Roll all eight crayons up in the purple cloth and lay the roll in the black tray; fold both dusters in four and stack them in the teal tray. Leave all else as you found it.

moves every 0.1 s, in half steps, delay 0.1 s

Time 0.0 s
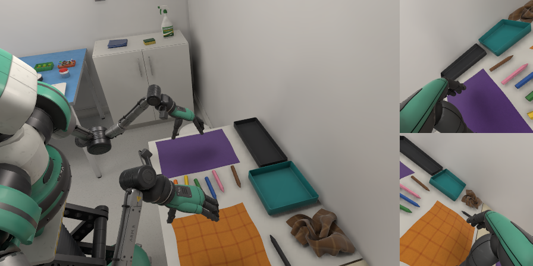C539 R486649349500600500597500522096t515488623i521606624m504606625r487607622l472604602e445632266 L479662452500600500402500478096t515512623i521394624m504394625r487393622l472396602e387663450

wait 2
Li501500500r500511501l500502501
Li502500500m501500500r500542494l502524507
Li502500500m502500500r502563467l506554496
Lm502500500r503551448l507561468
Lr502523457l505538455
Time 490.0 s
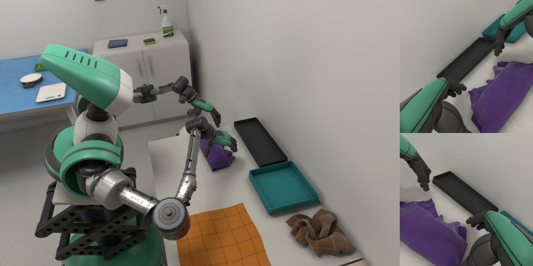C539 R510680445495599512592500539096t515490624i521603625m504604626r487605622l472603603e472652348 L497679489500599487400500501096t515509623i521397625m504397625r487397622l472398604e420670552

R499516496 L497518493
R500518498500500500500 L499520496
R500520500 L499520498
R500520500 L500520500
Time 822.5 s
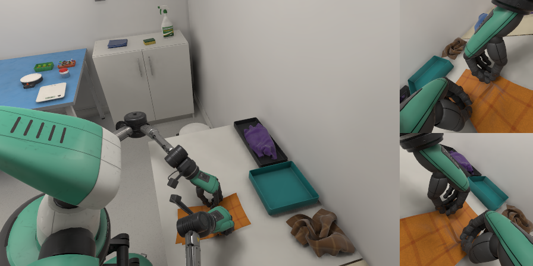C539 R502692365496599512577495564000t515546621i522557625m504557624r487554622l473556609e482651258 L498693388502599487403505523000t516454620i521442624m504443624r487445621l473444609e423659469

R500474498e500482498 L500474500t502484492m501505498l500501500
R500474500m500495499 L500474500
R500476500 L500476502t502483492r500501500
R502484500t503517492m500495498 L500486502i499515495
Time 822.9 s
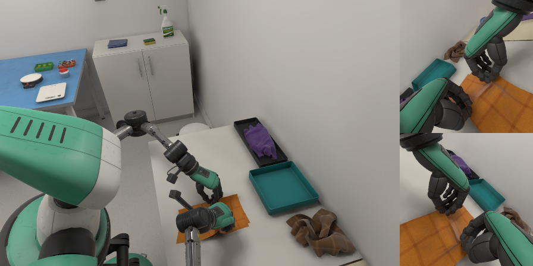C539 R502687365496599512577495564000t515547621i522557625m504556624r487553622l473555609e482648258 L498687388502599487403505523000t517453621i521442625m504443624r487446621l473444610e424658469

Ri499486495m500495498
Rt503518492 Lm500506498
Rm501494498r500499500l500499500 Lt502482491i499516494r500501500l500501500
Ri498488495
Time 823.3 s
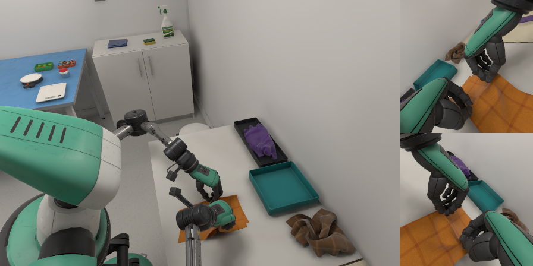C539 R503685365496599512577495564000t516551619i522554625m504556624r487553622l473555609e482648258 L498685388502599487403505523000t517454621i521442625m504443624r487447621l473445609e425657469

Ri498487494m501493497r500498500l500498500 Lm500506498
Rt503515492 Lr500501500
Ri498486494 Lt502481491l500501500
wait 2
R498510500500506500500 L498508500i498516493m501506497r500501500
R496522499499512498500 L496520499
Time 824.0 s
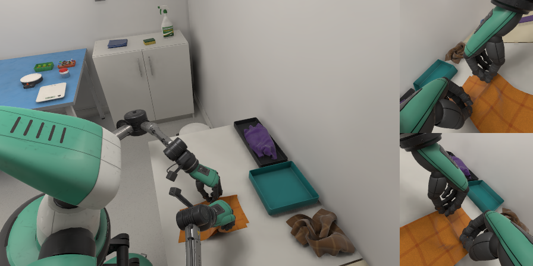C539 R503685365496599512577495564000t515551620i522556625m504556625r487551622l473553609e482648258 L498685388502599487403505524000t517453622i522442626m504444625r487448621l473446609e425657469

R494526499499516498500 L496526499
R494524499498516500500 L498524500
R496520499498516500500 L498518500
R498514500496514499500 L498514500500502500500
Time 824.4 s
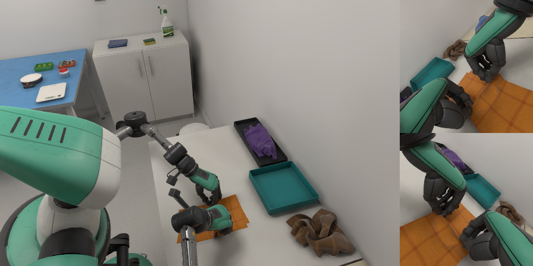C539 R502690365498599512584495554000t515551620i522556625m504556625r487551622l473553609e483650260 L497691388502599487403505524000t517453622i523442626m505444625r487449621l473446609e423659469

R496512499496514499500 L498512500500504500500
R496514499496514499500 L500512500500506500500
R496514499496514499500 L500512500500506500500
R498512501496512499500t503514493 L498512500500504500500
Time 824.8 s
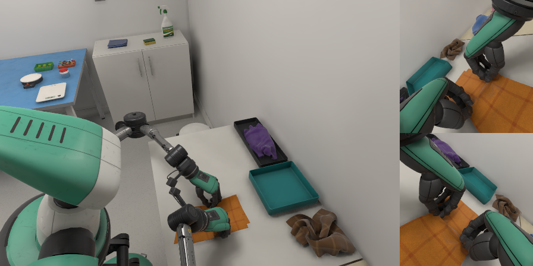C539 R501693365500600509589496545000t515551620i522556625m504556625r487551622l473553609e484651263 L497693388502599487404505527000t517453622i523442626m505444625r487449621l473446609e423660470

R498510500t502507497i498491496m500496498r500503500l499503500
R500506500t500494502i499497499m500499500r500505500l499505500
R500502498500502502500t500480504i500507500m500508500r500508499l500511500 L500500500
Rt500476504i500509500m500510500r500512500l500509500
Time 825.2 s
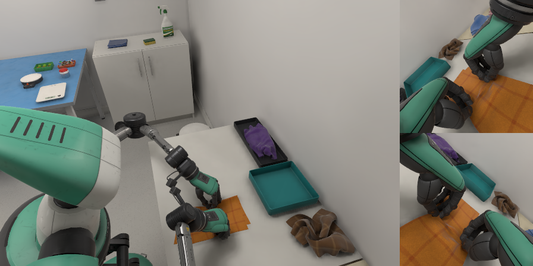C539 R501695365501600508591496541000t515550620i521557625m504556625r487553622l472555609e485652265 L497695388502599487404505528000t517453622i523442626m505444625r487449621l473446609e422661470

R500500500500500500500t500479503i500511500l500507500
Rt500486501i500506500l500505500
Rt500491500i500501500r500502500
Rt500491500i500502500m500503500r500504500l500505500
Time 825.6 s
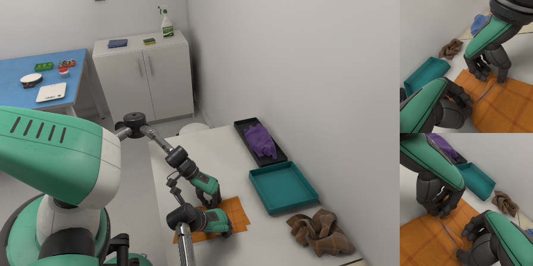C539 R501695365500600508591497541026t515525624i521567625m504566625r487565622l472566609e485652265 L497695388502599487404505528000t517453622i523442626m505444625r487449621l473446609e422661470

Rt499492500i500503500m500504500r500505500l500505500
Rt499493500i500505500m500505500r500505500l500506500
Rt499493500i500505500m500505500r500506500l500506500
Rt499494500i500505500m500505500r500505500l500505500
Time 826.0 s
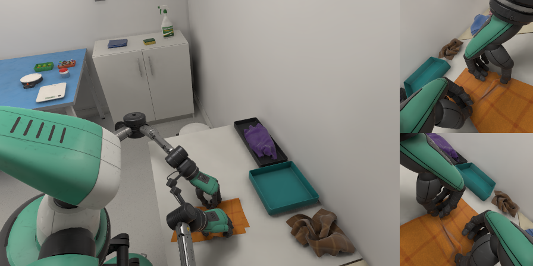C539 R501695365500600508591497541038t515518624i521570625m504570625r487570622l473573609e486652265 L497695388502599487404505528000t517453622i523442626m505444625r487449621l473446609e422661470

Rt500492500i500506500m500506500r500506500l500506500
hold
Rt500496500r500503500
Rt499496500i500504500m500504500r500504500l500504500
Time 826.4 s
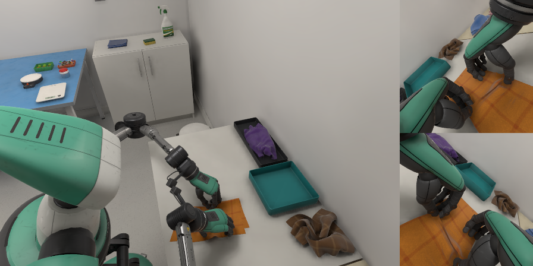C539 R501695365500600508591497541051t515511624i521577625m504577625r487577622l473579609e486652265 L497695388502599487404505528000t517453622i523442626m505444625r487449621l473446609e422661470

Rt499496500i500504500m500505500r500505500l500504500
hold
Rt500499500
Ri500504500m500503500r500503500l500504500
Rt500502500
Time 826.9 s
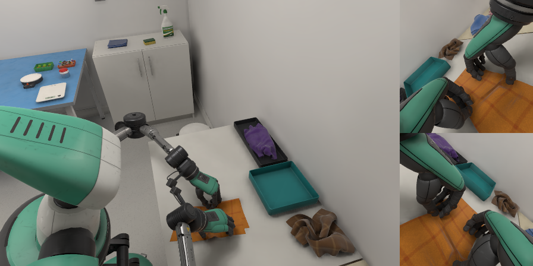C539 R501695365500600508591497541059t515507624i521581625m504582625r487582622l473583609e485652265 L497695388502599487404505528000t517453622i523442626m505444625r487449621l473446609e422661470

hold
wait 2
R500500500
R500502502500500502500
R500504502
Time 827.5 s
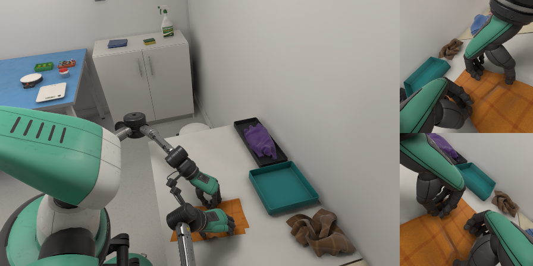C539 R501695365500600508591497541060t515509624i521584625m504584625r487584622l473587609e485652265 L497695388502599487404505528000t517453622i523442626m505444625r487449621l473446609e422661470

R500502502498500501500t500499500i500502500m500503500r500503500l500502500
R498502500t500498500i500503500
R494502499t501498501
R492502498t501495501i500504501m501505501r500503500l500502499
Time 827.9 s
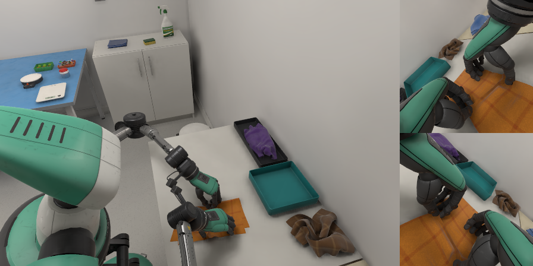C539 R501696365499600507591498541062t515508624i521586625m504586625r487587622l472589609e486652266 L497695388502599487404505528000t517453622i523442626m505444625r487449621l473446609e422661470

R494502501t500496501i500501501m501504501r500501500l500501500e500494498
R494502501t500491500i499504500m501508501r500505500l500505498
R492502500t500491499m500507500
R492502500t500489499i500505500m500509500r500506500l500505498
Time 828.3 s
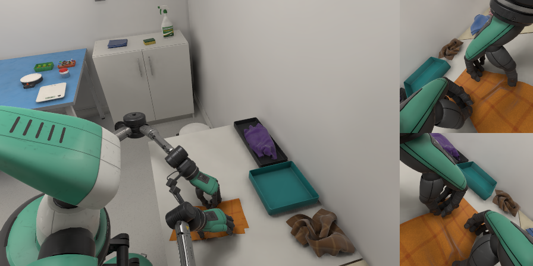C539 R500695365499600507591498541070t515505625i521589626m504590626r487589622l473590609e486651266 L497695388502599487404505528000t517453622i523442626m505444625r487449621l473446609e422660470

R494502501t500490499i500505500m500508499r500505500l500504498
R494502499t500492499i500504500m500508499
R494502499t500494499i500504500m500508499r500504500l499504498
R494500499
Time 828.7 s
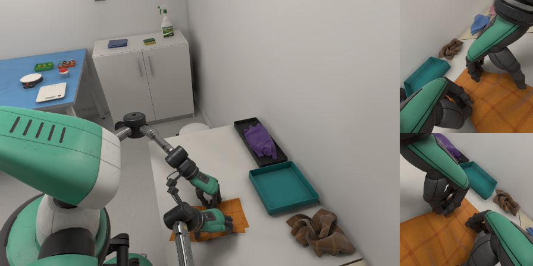C539 R499696365499600507591498541089t515493624i521595626m504599625r487596622l473596606e486651266 L497695388501599487404505528000t517453622i523442626m505444625r487449621l473446609e422661470

R496500501m499503500
Rt500502501r500499500l500499501
Rt500513503i500495501m500495501r500496500l500497502
Rt501523503i500490501m500492501
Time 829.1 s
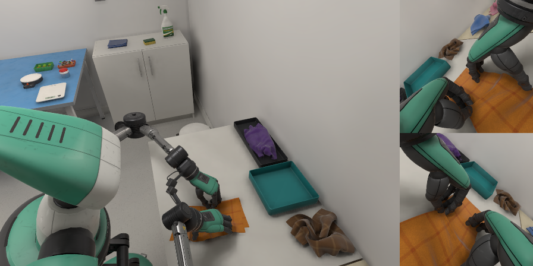C539 R498696365499600507591498541096t515490624i521598626m504604625r487598622l472599605e486651266 L497695388502599487404505528000t517453622i523442626m505444625r487449621l473446609e422660470

Rt501532502i500486501m500490501
Rt501526500i500489501m500492501
Rt500513499i500495500m500495500r500497500l500497501
Rt500501498i500500499r500496500l500496502
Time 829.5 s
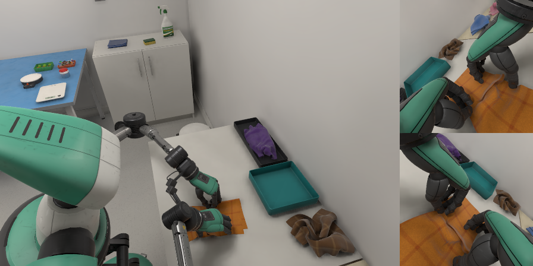C539 R498695365498600507591499541057t516517627i521585627m504594626r487595622l472596607e486651266 L497695388502599487404505528000t517453622i523442626m505444625r487449621l473446609e422660470

Rt500506497i500489498m500485499r500492500l500493502
Rt500503498i500491498m500487499r500488500l500489502
Rt500501499i500494499r500485500l500486501
Rt500499500i500497500m500495500r500486500l500486500
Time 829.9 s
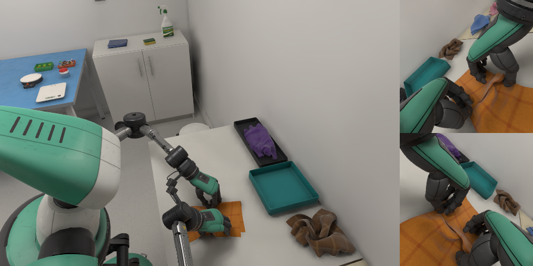C539 R498695365499600507591499541040t516524624i521575625m504582625r487586622l472587609e486651266 L497695388502599487404505528000t517453622i523442626m505444625r487449621l473446609e422661470

Rt499498500i500499500
Rr500495500
Ri500499500m500498500r500497500l500498500
hold
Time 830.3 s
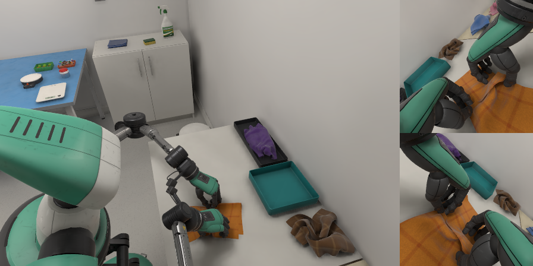C539 R498696365499600507591498541038t515522624i521573625m504578625r487572622l472574609e486651266 L497695388502599487404505528000t517453622i523442626m505444625r487449621l473446609e422660470

Rt500499500
Rr500499500l500499500
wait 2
Ri500501500
R498500500t500499500
R499498498m500498500r500502500l500502500
R500496498t500501501i500498500m500496501
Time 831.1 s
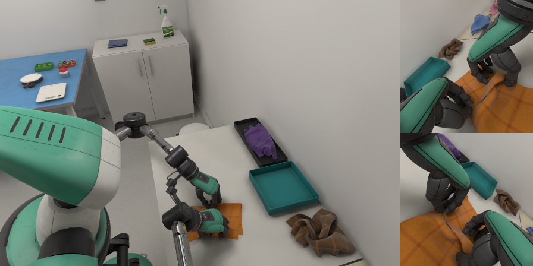C539 R498696365499600507591498541039t515521624i521573625m504577625r487570622l472572609e486651266 L497695388502599487404505528000t517453622i523442626m505444625r487449621l473446609e422660470

hold
Rt500503500m501500500r500499500l500498500
Rt501514497i500492499m500497499r500496500l500496500
Rt502524493i500487497m500493498r500495500l500495500
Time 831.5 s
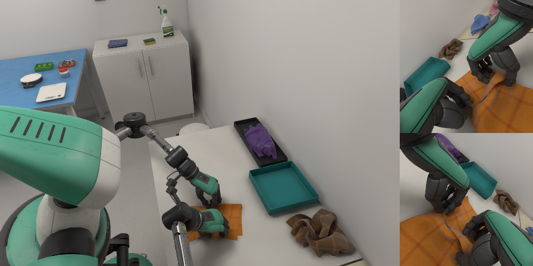C539 R498695365499600507591498541034t515523624i521571625m504574625r487571622l472573609e486651266 L497695388502599487404505528000t517453622i523442626m505444625r487449621l473446609e422660470

Rt502526492i500486497m500492498
R502500500t502518493i500489497m500493498r500496500l500496500
Rt501511496i500492498m500494499r500496500l500496500
R502500500i499491498m500495500r500496500l500496500
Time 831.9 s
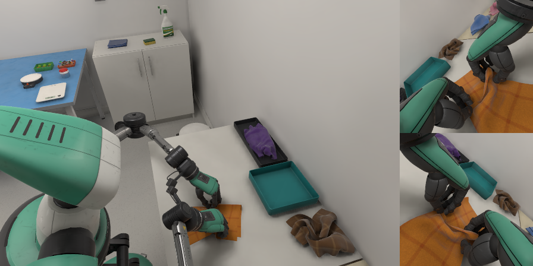C539 R498695365499600507591498541003t516545619i521560623m504565623r487565622l472567609e486651266 L497695388502599487404505528000t517453622i523442626m505444625r487449621l473446609e422660470

Rt501510496i499490497r500496500l500496500
R502500500t501512495i499489496m500495499r500496500l500496500
Ri500488496m500495499
Rt501513495r500498500l500498500
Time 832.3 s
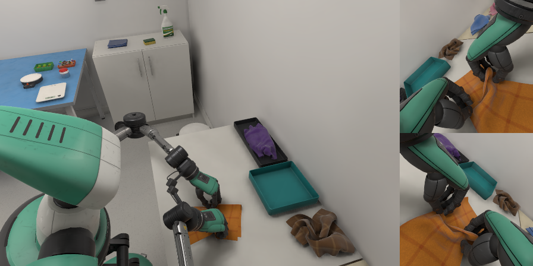C539 R498695365499600507591498541002t516544619i521560624m504562624r487560622l472562609e486651266 L497695388502599487404505528000t517453622i523442626m505444625r487449621l473446609e422660470

R500498500m500495499r500498500l500498500
R502498500t501514494i499487495l500498500
Rt501514494i499486495m500494498r500498500l500498500
hold
R500500500
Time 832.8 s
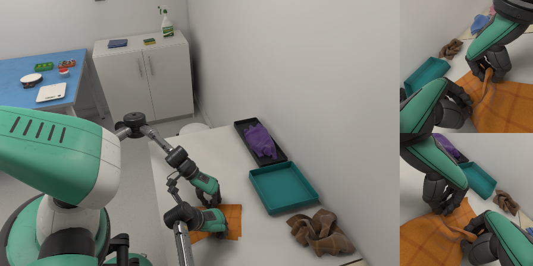C539 R499695365499600507591499541001t517545620i522560625m503561624r487557622l473559609e486651266 L497695388502599487404505528000t517453622i523442626m505444625r487449621l473446609e422660470

Rt501515493i498485495m501494498r500499500l500499500
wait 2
Rt502516493i500484495m500494498r500499500l500499500
hold
Rt502517492i500484494m500493497r500499500l500499500
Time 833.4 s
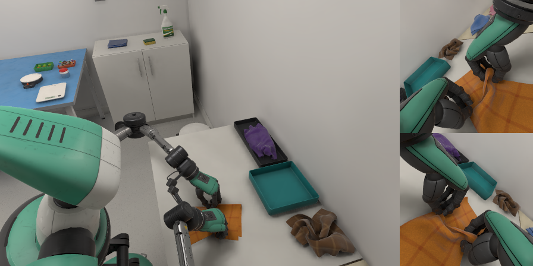C539 R499695365499600507591498541001t516544621i520560625m504561625r487556622l473558609e486651266 L497695388502599487404505528000t517453622i523442626m505444625r487449621l473446609e422660470

Rt502518492i499484494r500498500l500498500
R500498500 L500498500
R500494500 L500492500
R500492500i499483493m501492497 L500488500
R500490500 L500486500
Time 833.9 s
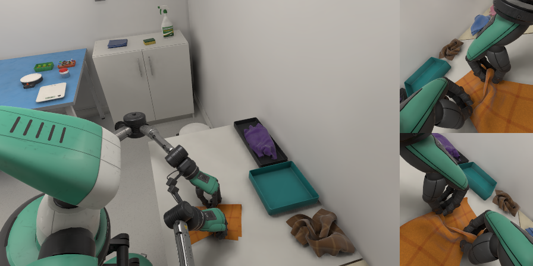C539 R499694365499600507591499541001t517544621i521560626m504560625r487554622l473556609e486651266 L497694388502599487404505528000t517453622i523442626m505444625r487449621l473446609e422660470

R502488500502498500500t501518491 L498482500
R504482501502496499500t501519491 L498478501
R504480501502496499500 L498474500500498500500e503484503
R504478501504494499500 L500474500
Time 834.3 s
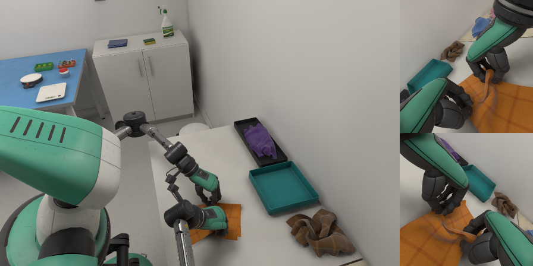C539 R500691365499600508590498543001t517544621i522560626m504560625r487554622l473556609e486650266 L497690388502599487404505528000t517453622i523442626m505444625r487449621l473446609e423659470

R504478499504494499500 L500474502500498500500
R504478499502494499500 L498474500500498500500
R504478501502494499500 L498474500500498500500
R506478501502496499500 L498474500500498500500
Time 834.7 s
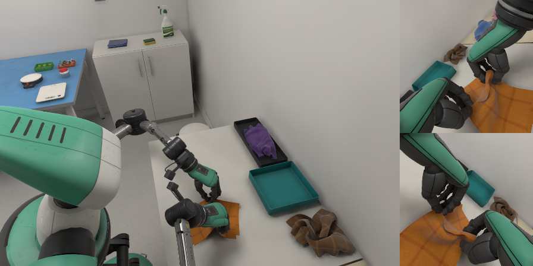C539 R501687365500599510588496547001t517544621i522560626m504560625r487554622l473556609e485649264 L497684388502599487404506526000t517453622i523442626m505444625r487449621l473446609e424656470

R504484499502496500500 L498480500
L500488500500498500500
R500496500 L500496500
hold
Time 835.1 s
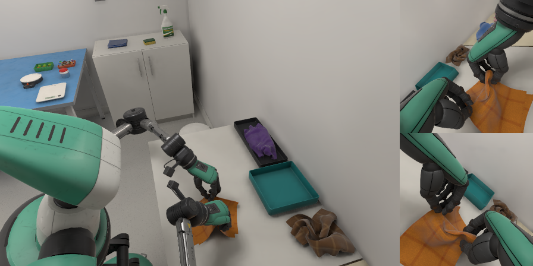C539 R501684365499599511587495548001t517544621i522560626m504560625r487554622l473556609e484648263 L496681388502599487403505525000t517453622i523442626m505444625r487449621l473446609e424655470

hold
hold
R500498500 L500496500
R502494500 L502492500
R504490501e500488500 L503486503
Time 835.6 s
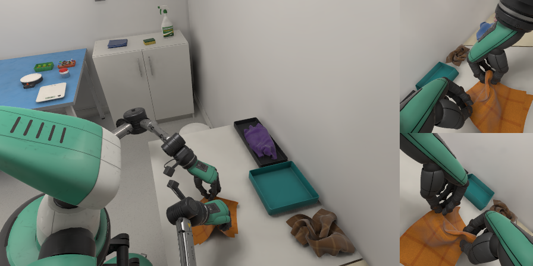C539 R501684365499599511587495549001t517544621i522560626m504560625r487554622l473556609e485648263 L496680388502599487403505525000t517453622i523442626m505444625r487449621l473446609e425655470

R504486501500500498500 L503482503500500498500
R505480503502498499500 L505476505
R507478504 L505472505
R509474504500498498500 L507468506500498498500
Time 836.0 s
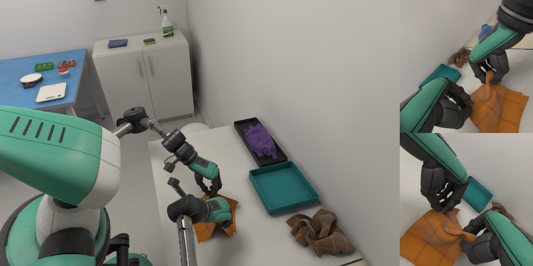C539 R503680366500599512587494549001t517544621i522560626m504560625r487554622l473556609e485646263 L498676389503599487403506525000t517453622i523442626m505444625r487449621l473446609e425654469

R507472504 L509466506
R507472504 L509464506499498498500
R510474502500498498500 L509464506
R510474502 L507466506
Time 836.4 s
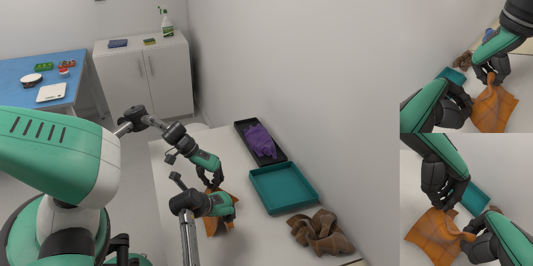C539 R504675367500599512586493550001t517544621i522560626m504560625r487554622l473556609e485644264 L499669390504599486403507524000t517453622i523442626m505444625r487449621l473446609e426651469

R508476502502500499500 L507470504
R505480503 L505474503500500498500
R505484503500498498500 L503478505
R503488503 L503484503
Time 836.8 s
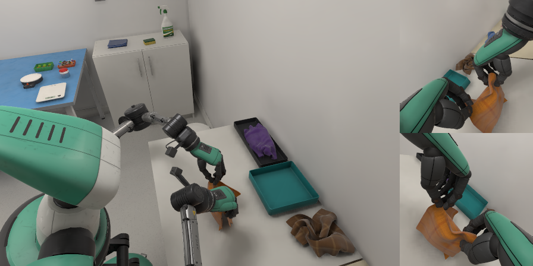C539 R506670368502599513586492550001t517544621i522560626m504560625r487554622l473556609e485642264 L501662392505599486403508523000t517453622i523442626m505444625r487449621l473446609e428649468

R502492500 L504490501
hold
hold
hold
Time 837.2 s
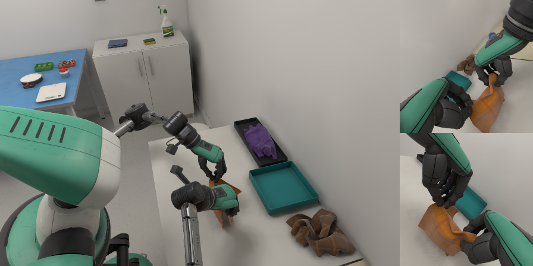C539 R507669368502599513585491551001t517544621i522560626m504560625r487554622l473556609e485642265 L502661392505599486403508523000t517453622i523442626m505444625r487449621l473446609e429649468

hold
hold
hold
hold
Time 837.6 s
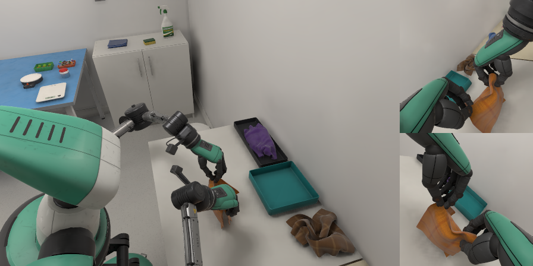C539 R507669368502599513586491551001t517544621i522560626m504560625r487554622l473556609e485642265 L502661392505599486403508523000t517453622i523442626m505444625r487449621l473446609e429649468

hold
hold
hold
hold
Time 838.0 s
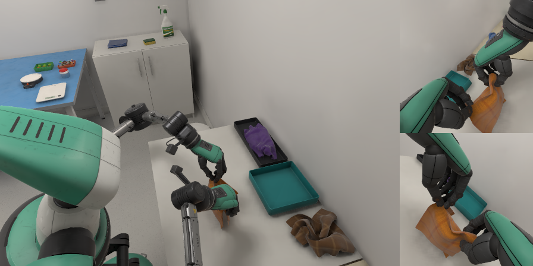C539 R507669368502599513586491551001t517544621i522560626m504560625r487554622l473556609e485642265 L502661392505599486403508523000t517453622i523442626m505444625r487449621l473446609e429649468

hold
hold
hold
hold
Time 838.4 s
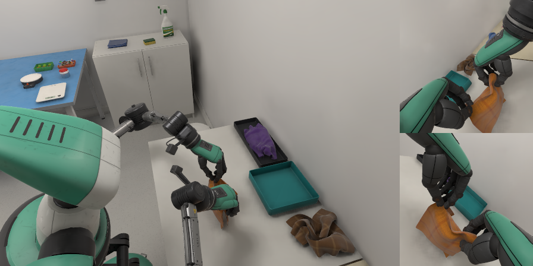C539 R507669368502599513586491551001t517544621i522560626m504560625r487554622l473556609e485642265 L502661392505599486403508523000t517453622i523442626m505444625r487449621l473446609e429649468

hold
hold
R515484508500500498500 L512484509499498498500
R530470513503500497500 L528470519498496493500
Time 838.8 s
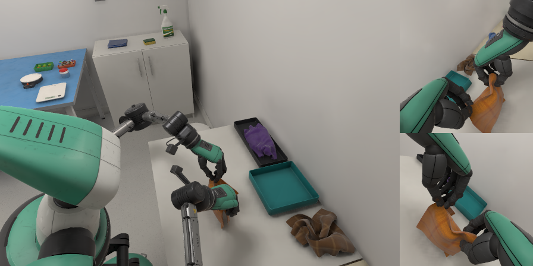C539 R507669368502599513586491551001t517544621i522560626m504560625r487554622l473556609e485642265 L502661392505599486403508523000t517453622i523442626m505444625r487449621l473446609e429649468

R538464520504502493500e506482516 L539464524498496491500e504486499
R544464523505504489500 L545464525498496491500
R548466524506502491500 L551466529498496491500
R550470524506502493500 L555472530498496491500
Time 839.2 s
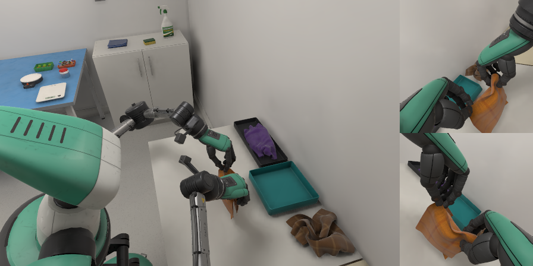C539 R516660373508598516586485549001t517544621i522560626m504560625r487554622l473556609e487639269 L511653397512598485403515520000t517453622i523442626m505444625r487449621l473446609e430646467

R554478525504502493500 L555478528498496491500
R554484525504502493500 L553484527500496492500
R554490523504502493500 L554488525500498492500
R554492523504502493500e506496524 L555492526500498492500
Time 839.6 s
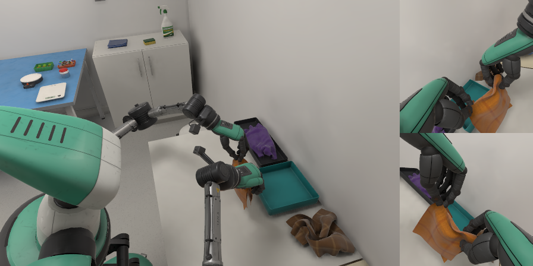C539 R528656378512597519586480548001t517544621i522560626m504560625r487554622l473556609e489638275 L523648403518597484404520518000t517453622i523442626m505444625r487449621l473446609e434646465

R554496523504502493500e506496526 L555496526498496493500
R554498525504502493500e506500526 L554498525498496493500
R554500523503502495500 L554500525499498494500
R554500521503502495500 L552500525499498494500
